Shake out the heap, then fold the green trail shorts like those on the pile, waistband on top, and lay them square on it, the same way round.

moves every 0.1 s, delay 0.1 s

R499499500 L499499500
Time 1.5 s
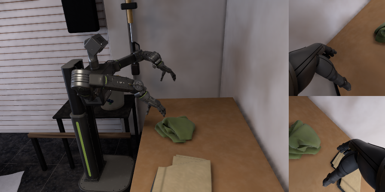C526 R501668524500600500599500487081t513490603i518589604m503589605r489590602l476588586e414598495 L529664639500600500401500513081t513510603i518411604m503410605r489410602l476412586e473632710

R499497492500502500500 L498499495500502500500
R499493480500506500500 L495499488500506500500e503492494
R498489466500510500500 L492499479500510500500e504486491
R498486457500513500500 L490498474500513500500e504483490
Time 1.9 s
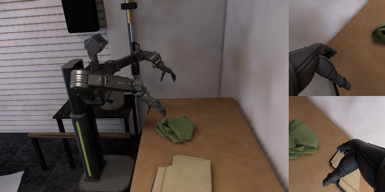C526 R502667520500600500599500483081t513490603i518589604m503589605r489590602l476588586e413599495 L528664637500600500401500517081t513510603i518411604m503410605r489410602l476412586e473632710

R497484450500514500500 L489497470500514500500e505482487
R498483446499515500500 L489497468500516500500e506482484
R498482443499517500500 L489497466499516500500e508487482
R498481441499518500500 L488498465499517500500e509492482
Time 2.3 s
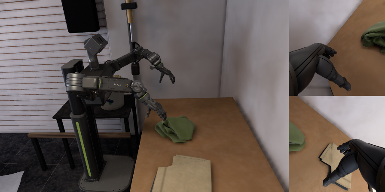C526 R502662503500600501594500467081t513490603i518589604m503589605r489590602l476588586e408601492 L526663626500600501406500534081t513510603i518411604m503410605r489410602l476412586e475625706

R498481441499518500500 L488498465499517500500
R498481441499517500500 L488498465500517500500
R498482443499516500500 L489498467500516500500
R498483446499516500500 L489497468499516500500
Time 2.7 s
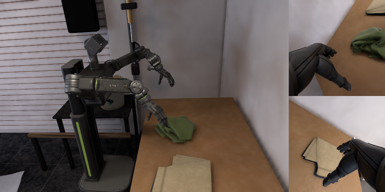C526 R503655483500600501586501448081t513490603i518589604m503589605r489590602l476588586e407602491 L522663614500600501414499552081t513510603i518411604m503410605r489410602l476412586e478623699

R498484451499515500500 L489498471499514500500
R498485457499513500500 L491498474499513500500
R499489468499510500500 L493499482500509500500
R499493483 L496499490
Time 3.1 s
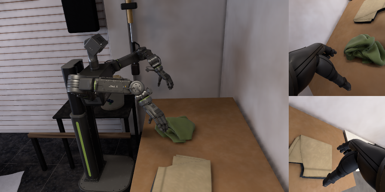C526 R503651466500600501576501435081t513490603i518589604m503589605r489590602l476588586e410602492 L520662603500600500424499565081t513510603i518411604m503410605r489410602l476412586e482623693

L497499497499502499500
L498499501
hold
L500499502500500500500
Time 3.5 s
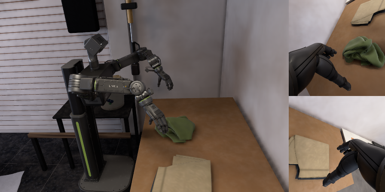C526 R503650463500600501574501432081t513490603i518589604m503589605r489590602l476588586e411602492 L519662602500600500426500568081t513510603i518411604m503410605r489410602l476412586e483624691

hold
hold
R498498501
R498498502
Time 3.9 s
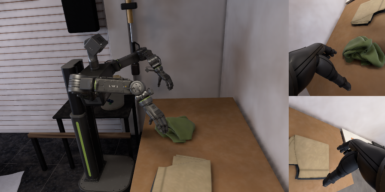C526 R503650463500600500574500432081t513490603i518589604m503589605r489590602l476588586e411602492 L519662602500600500426500568081t513510603i518411604m503410605r489410602l476412586e483624691

hold
hold
L499502500m500501500r500501500
L500514496499497501500t500496501i500502501r500503500l500502501
L501529492498494502500t500485503i500508502m500504500r500506500l500504502e505509492
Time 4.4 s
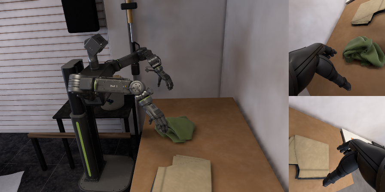C526 R503650463500600500574500432081t513490603i518589604m503589605r489590602l476588586e411602492 L519662602500600500426500568081t513510603i518411604m503411605r489410602l476412586e483624691

L503544487497490502500t500496501i500504501m500505500r500504500l500503502
L504553484496488502500t500496500i500505500m500505500r500505500l500503502
L504559482495487503500t500499499i500503499m500505500r500505500l500505503
L503561481495487503500t500495499i500506499m500507500r500505500l500504502
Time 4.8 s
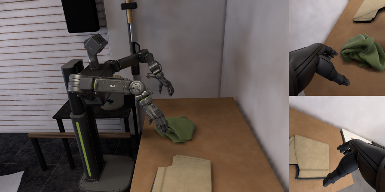C526 R503650463500600500574500432081t513490603i518589604m503589605r489590602l476588586e411602492 L521675598498600497420500560073t513502605i518417606m503416605r490416602l476416588e485628687

L503561481495487503500t500497500i500505500m500505500r500505500l500503501
Re503500500 L503559482495487502500t500496500i500506500m500505500r500505500l501505502e506535476
L503554484495488502500t500495500i500507500m500505500r500505500l501502501e504533478
L502547486496489502500i500505500m500505500r500505500l500506501e502529481
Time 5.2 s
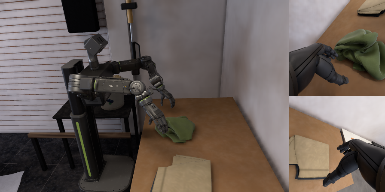C526 R503650463500600500574500432081t513490603i518589604m503589605r489590602l476588586e411602492 L523695591495600491412500547062t513498605i518424605m503422605r490423602l477421590e489640680

L501531491t500496500m500505500r500505500l500504501
Lt500491500i500506500m500502500r500503500l500503500
L500504500t501481498i500511499m500505499l500501500
Lt500501500i500499500m500501500
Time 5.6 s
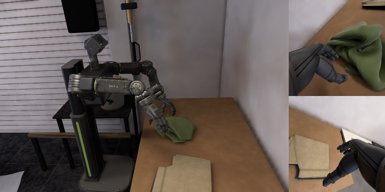C526 R503650463500600500574500432081t513490603i518589604m503589605r489590602l476588586e411602492 L523708587494599488408499539049t513491605i518430605m503428605r490429602l477427592e489648675

hold
hold
hold
Lt500501500
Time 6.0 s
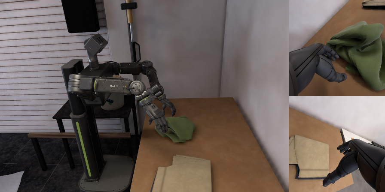C526 R503650463500600500574500432081t513490603i518589604m503589605r489590602l476588586e411602492 L524708587494599487408500539048t513491605i518430605m503429605r490429602l477427592e489648675

L499498502
hold
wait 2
L499502501500495500500i500501500r500501500
L500504501500490500500t500498500i500502500m500502500r500502500l500502500
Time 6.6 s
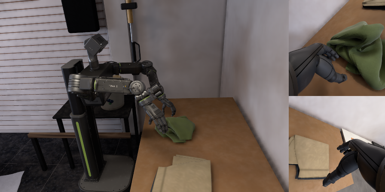C526 R503650463500600500574500432081t513490603i518589604m503589605r489590602l476588586e411602492 L524708587494599487408500539050t513492605i518430605m503429605r490429602l477427592e489648675

L500508500500486500500t500493500i500504500
L500511500500483499500t500498500i500502500r500502500l500502500
L499515500500482499500t500494500i500504500m500502500
L499517500500481499500t501489498i500507499m500504499r500502500l500502500
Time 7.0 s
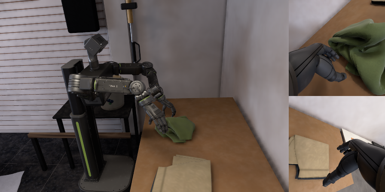C526 R503650463500600500574500432081t513490603i518589604m503589605r489590602l476588586e411602492 L524710587496599487403500525043t513488605i518433605m504431605r490431602l477430592e490650672

L499519499500482500500t500499500i500501500m500501500
L500520498500484500500t500504500i500498500m500501500l500501500e498514483
L499521494500489500500e498512481
L499519492
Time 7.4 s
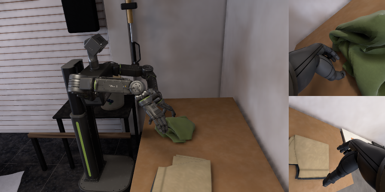C526 R503650463500600500574500432081t513490603i518589604m503589605r489590602l476588586e411602492 L524717586499599486400500504038t513484604i518435605m504433605r490432602l477431592e489656667

L498513492
hold
hold
L499500501
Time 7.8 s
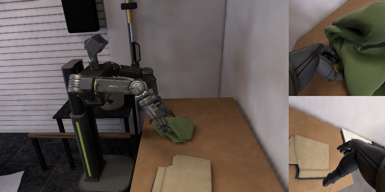C526 R503650463500600500574500432081t513490603i518589604m503589605r489590602l476588586e411602492 L524722583500599487400500499041t513487604i518434605m504434605r490432602l477431592e489658662

Lt500501500
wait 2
L499500501
L499502501
L499504501
L499505500
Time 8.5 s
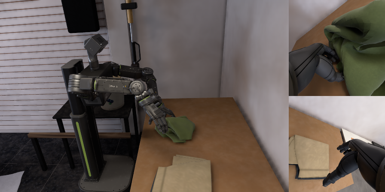C526 R503650463500600500574500432081t513490603i518589604m503589605r489590602l476588586e411602492 L524723583500599486400500499042t513488604i518434605m504434605r490432602l477431592e489659662

L499505500
L499505500
L500505501
L499506501
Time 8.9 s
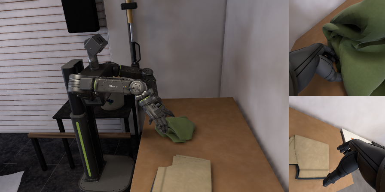C526 R503650463500600500574500432081t513490603i518589604m503589605r489590602l476588586e411602492 L524724583500599486400500499042t513488604i518434605m504434605r490432602l477431592e489660662

L499499501
Lm500499501
L500499501t500500501
hold
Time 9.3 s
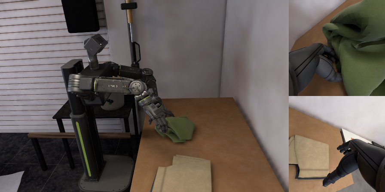C526 R503650463500600500574500432081t513490603i518589604m503589605r489590602l476588586e411602492 L524724583500599487400500499042t513488604i518434605m504434605r490432602l477431592e489660662

hold
Lt500499500
hold
L499501501
hold
L499502501
Lt500497499i500501500m500501500r500505500l500504500
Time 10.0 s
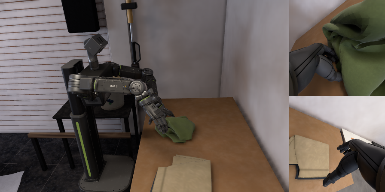C526 R503650463500600500574500432081t513490603i518589604m503589605r489590602l476588586e411602492 L524724583500599486400500499042t513488605i518434605m504433605r490432602l477431592e489660662

Lt501487498i500506500m500504500r500506500l500506500
Lt502474493i500513498m500507498
Lt503468489i500517496m500511497r500504500l500504500
Lt503470486i499519494m500513497r500505500l500505500
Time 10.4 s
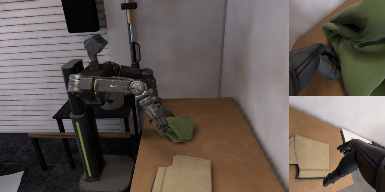C526 R503650463500600500574500432081t513490603i518589604m503589605r489590602l476588586e411602492 L524724583500599487400500499017t514470601i518443604m504437604r490438602l477437592e489660662

Lt501486494i499511497m500509499r500507500l500506500
L499501501t500499502i500505500m500504501r500508500l500506500
Lt499506504i500503500r500507500l500505500
L499502501t499508504i500503500m500500501r500506500l500505500
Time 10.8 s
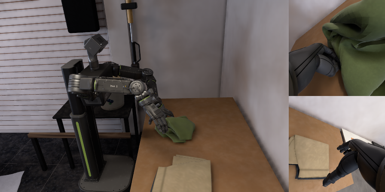C526 R503650463500600500574500432081t513490603i518589604m503589605r489590602l476588586e411602492 L524725583500599487400500499000t514459598i517448604m504447603r490445602l477444592e489660662

Lt499507503i500502500m500501501r500506500l500505500
Lt500506503i500500501m500500501
Lt500506502i500498501
Lt500506502m500499501r499500500l501500500
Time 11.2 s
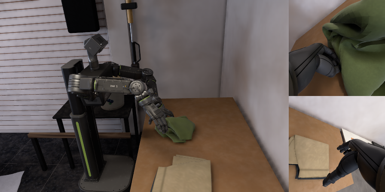C526 R503650463500600500574500432081t513490603i518589604m503589605r489590602l476588586e411602492 L524725583501599487400500499005t513466602i517450604m504447604r490451602l476449592e489660662

Lt500508502i500496501m500497501r500496500l500496500
Lt499511502i501494501m500495501r500492500l500492500
Lt499512502i501494500m500494501r500491500l500492500
Lt499513502i500496500m500494501l500493500
Lt499513502m499495501
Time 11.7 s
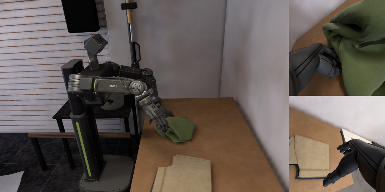C526 R503649463500600500574500432081t513490603i518589604m503589605r489590602l476588586e411602492 L524724583500599486400500499015t513471603i518443605m504445604r490444602l477443592e489660662

Lt499512502m499495501
L499502501t499512502
Lt499504501m500498501r500503500l500504500
Lt500492499i500505499m501502500r500505500l500506500
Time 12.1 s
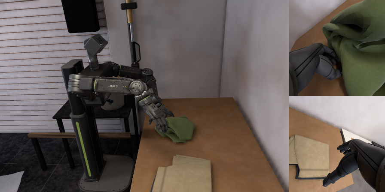C526 R503649463500600500574500432081t513490603i518589604m503589605r489590602l476588586e411602492 L524724583500599486400500499024t513478604i517442605m503440605r489441602l477439592e489660662

Lt502477493i500512497m501507498
L499502501t504465483i500519493m501511496
Lt504471485i500516494m500510497r500503500l500502500
Lt498519505i500493502m499497502r500497500l500497500
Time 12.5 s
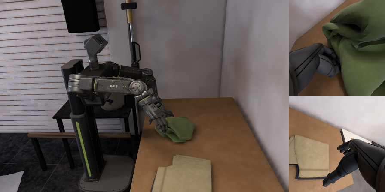C526 R503650463500600500574500432081t513490603i518589604m503589605r489590602l476588586e411602492 L524725583500599487400500499000t514461599i518450603m504446603r489446602l476445592e489660662

L499501500t499519507m499497503r500500501l500499500
Lt500508504i499500500r500504500l501504500
L499502501t501490497i499507498m500501500
Lt502485495i499510497m500503499
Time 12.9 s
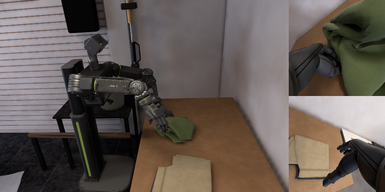C526 R503649463500600500574500432081t513490603i518589604m503589605r489590602l476588586e411602492 L524724583500599487400500499010t513469602i518446605m503447604r489447602l477445592e489660662

L499502501t503480490i499511496m501505498r500501500l500501500
Lt504475483i499516493m501508497r500501500l500501500
Lt505475483i500518492m500508497
Lr500502501l500502500
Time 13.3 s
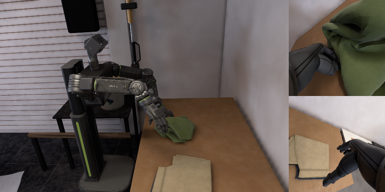C526 R503650463500600500574500432081t513490603i518589604m503589605r489590602l476588586e411602492 L524725583500599487400500499000t513456598i515450604m504451603r489450601l477449592e489660662

L499502501t506478484i503519491m500507497r500503501
Lt507477484i503521491m501508498r500503501l500503500
Lm501507497r500503500
L498502501t506479485m501506498r500503500l500502500
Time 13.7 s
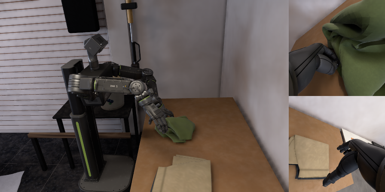C526 R503649463500600500574500432081t513490603i518589604m503589605r489590602l476588586e411602492 L524725583501599487400501499000t512453597i517453603m503454602r489452602l477451592e489660662

Lt506479484i498520490m501507497r500503500l500502500
Lt506479484r500503500l500502500
hold
Lt506480485m500508497l500501500
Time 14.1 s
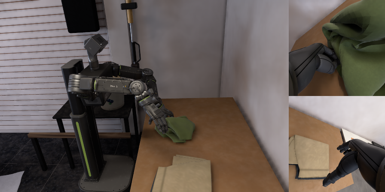C526 R503650463500600500574500432081t513490603i518589604m503589605r489590602l476588586e411602492 L524725583500599487400500499000t512451597i519456603m504454603r489455602l477454592e489660662

hold
Lr500501501
Li498516492l500501500
L499499503t506482486m501507497
L499499501500500500500r500501500
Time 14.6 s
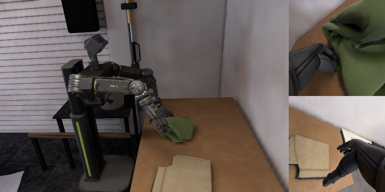C526 R503649463500600500574500432081t513490603i518589604m503589605r489590602l476588586e411602492 L524725583500599487400500499000t512448596i518459602m503456603r490457602l477455592e489660662

Li498516491l500501500
Lm501507496r500501500
Lt506481485
Lt506482486
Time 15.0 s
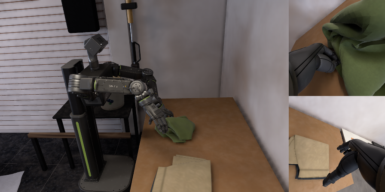C526 R503650463500600500574500432081t513490603i518589604m503589605r489590602l476588586e411602492 L524725583500599487400500499000t512448596i518459602m503457603r490458602l477456592e489660662

Lt506485488i498513493
L501498501t505490492i498510495m501504498r500499500
L502497501501500500500t503503503i499502500m501500501r500497500l500498500
L503495501502499500500t501524509i500491503m500492503r500492500l500491500
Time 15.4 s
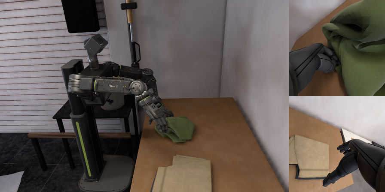C526 R503650463500600500574500432081t513490603i518589604m503589605r489590602l476588586e411602492 L525724583500599487400500499000t512444594i518462602m503458602r490458602l477456592e489660662

L503494500502499500500t501527510i500488503m500491503r500492500
L502494500503499500500t501526509m500491502r500493500l499493500
L502495500503499500500t501526509i501487503m500490502r500493500l500495500
L501497501503499500500t501525508i501488503r500496500l501496500
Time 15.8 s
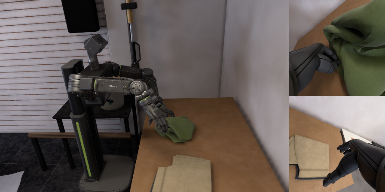C526 R503650463500600500574500432081t513490603i518589604m503589605r489590602l476588586e411602492 L526723583500600490400500498000t512451596i518458602m503455603r490449602l476447592e489659660

L500498501503499500500t501527508i500486503m500491502r500495500l500495500
L499499500503499499500t501525508i500487503r500498500l500498500
L498499500503499499500t502522506i501487502m501493501r500496500l500497500
L497499500502499500500i499496500m501497500r500498500
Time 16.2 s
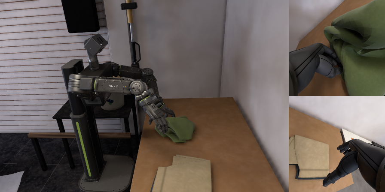C526 R503650463500600500574500432081t513490603i518589604m503589605r489590602l476588586e411602492 L526722583500600494400500497016t512474604i518446605m503445605r490444602l476442592e489658659

L497499501502499500500t500509500i499492500m500493500r500493500l500493500e501493492
Lt500513500i499488500m500489500r500489500l500489500
Lt500512500m500490500l500490500
Lt500510500
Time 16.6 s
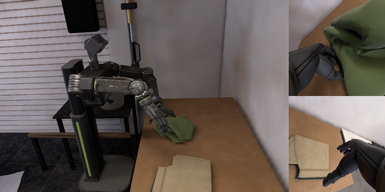C526 R503650463500600500574500432081t513490603i518589604m503589605r489590602l476588586e411602492 L525722583500600496400500496038t513485604i517435605m503435605r490434602l476433592e489657657

Lt500506500
Lt500504500
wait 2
L501496504t500501500
L504491509t500499500
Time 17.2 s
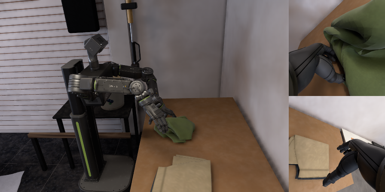C526 R503650463500600500574500432081t513490603i518589604m503589605r489590602l476588586e411602492 L525722583500600496400500496049t513493604i517431605m503431605r490431602l476430592e489656657

L505485513e503488511
L504481514e504479510
L501479513t500498500e504473509
L498478512e503470507
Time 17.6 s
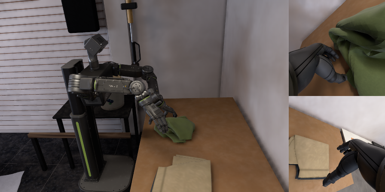C526 R503649463500600500574500432081t513490603i518589604m503589605r489590602l476588586e411602492 L527718586501600496400500496048t513492604i517431605m503431605r490431602l476430592e490653660

Re502501500 L497482510e502475504
L497488506
hold
hold
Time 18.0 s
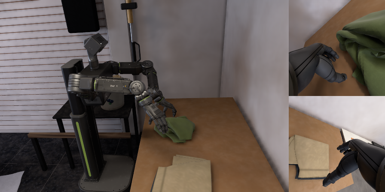C526 R503650463500600500574500432081t513490603i518589604m503589605r489590602l476588586e411602492 L526713590501600496400501496046t513490604i517431605m503431605r490431602l476430592e491644662

hold
L499501500
L495506496500502499500
L491512492500505499500
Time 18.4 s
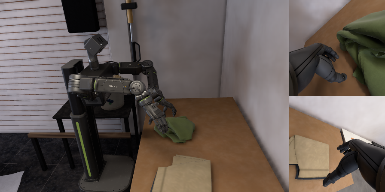C526 R503650463500600500574500432081t513490603i518589604m503589605r489590602l476588586e411602492 L526712589500600496400500496046t513490604i517431605m503431605r490431602l476430592e491644662

L489516489500507499500
L491519489500507499500
L494521490
L496521491
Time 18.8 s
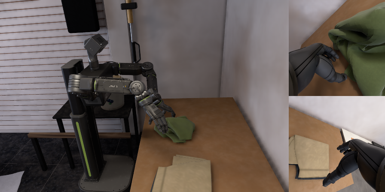C526 R503650463500600500574500432081t513490603i518589604m503589605r489590602l476588586e411602492 L523718586501600496400501503046t513490604i517431605m503431605r490431602l477430592e491647660

L497514494
L498507497
hold
hold
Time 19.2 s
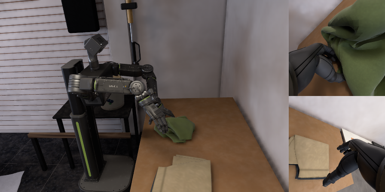C526 R503650463500600500574500432081t513490603i518589604m503589605r489590602l476588586e411602492 L523723583501600496400502504046t513490604i517431605m503431605r490431602l476430592e490651657

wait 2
L499501501
L499503501
L499504500
L499505500
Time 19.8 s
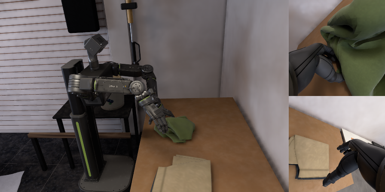C526 R503650463500600500574500432081t513490603i518589604m503589605r489590602l476588586e411602492 L523724583501600496400502504046t513490604i517431605m503431605r490431602l476430592e490651657

L499505500e499502497
L499499501e500500498
Le500501500
hold
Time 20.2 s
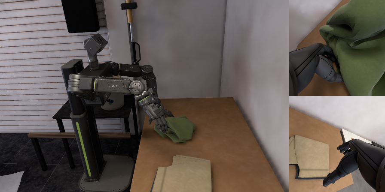C526 R503649463500600500574500432081t513490603i518589604m503589605r489590602l476588586e411602492 L522724583501600496400501504046t512490604i517431605m503431605r490431602l476430592e490652656

hold
hold
hold
hold
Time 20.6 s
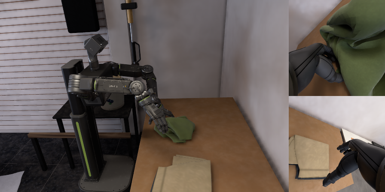C526 R503649463500600500574500432081t513490603i518589604m503589605r489590602l476588586e411602492 L523724583501600496400502504046t512490604i517431605m503431605r490431602l476430592e490652656

L500501501
Lt501500501
hold
L499501501t501498500i500501500m500501500r500501500
Lt500495499i500503500r500506500l500505500
L498502501t501486498i500507500m500504499l500506500
L497501501t502477496i500511499m500506499r500505500
